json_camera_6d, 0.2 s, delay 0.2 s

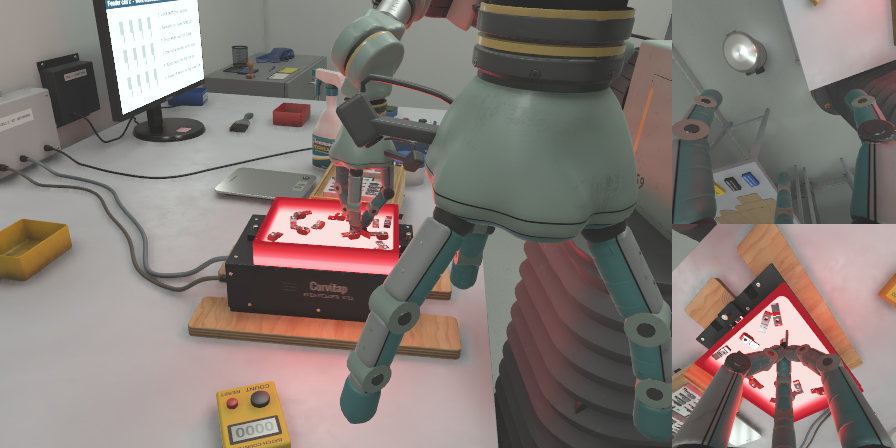R 36 -9 789, -2 89 45, -97 10 -24, 0, tips 0 -8 147, 7 6 147, -6 3 147. L 85 70 293, -2 89 45, 5 -45 89, 142, tips 0 82 147, 71 -41 147, -71 -41 147. Base. Camera 517, 2 -89 -45
{"right": {"position": [0.036, -0.009, 0.789], "rotation": [0.260, 0.440, -0.860, -0.965, 0.098, -0.242], "gripper": 0.000, "thumb": [0.000, -0.008, 0.147], "index": [0.007, 0.006, 0.147], "middle": [-0.006, 0.003, 0.147]}, "left": {"position": [0.085, 0.070, 0.293], "rotation": [-0.998, -0.043, 0.035, 0.051, -0.446, 0.894], "gripper": 0.142, "thumb": [0.000, 0.082, 0.147], "index": [0.071, -0.041, 0.147], "middle": [-0.071, -0.041, 0.147]}, "base": [0.000, 0.000, 0.000]}

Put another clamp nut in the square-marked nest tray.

{"right": {"position": [0.040, -0.052, 0.801], "rotation": [-0.233, 0.430, -0.872, -0.972, -0.125, 0.199], "gripper": 0.000, "thumb": [0.000, 0.003, 0.141], "index": [-0.007, -0.004, 0.137], "middle": [0.007, -0.004, 0.138]}, "left": {"position": [0.085, 0.070, 0.293], "rotation": [-0.998, -0.043, 0.035, 0.051, -0.444, 0.894], "gripper": 0.142, "thumb": [0.000, 0.082, 0.147], "index": [0.071, -0.041, 0.147], "middle": [-0.071, -0.041, 0.147]}, "base": [0.000, 0.000, 0.000]}
